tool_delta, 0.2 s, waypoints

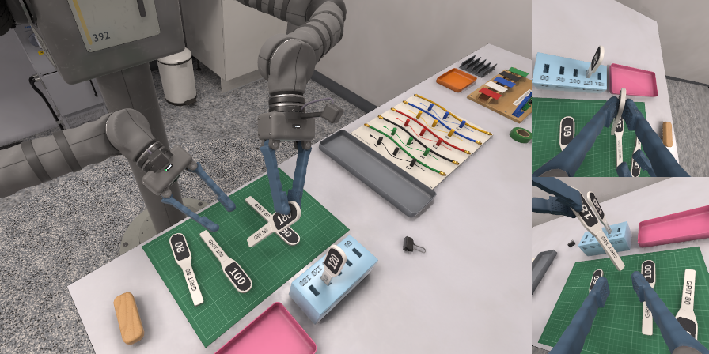R -68 536 372, 76 53 -39, -57 23 -79, 38. L 61 445 332, 5 72 -69, -81 -37 -45, 7. Camera 650, 4 74 67, 100 -5 0

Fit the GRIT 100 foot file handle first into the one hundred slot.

R490512511488495499501 L521507501519517507493
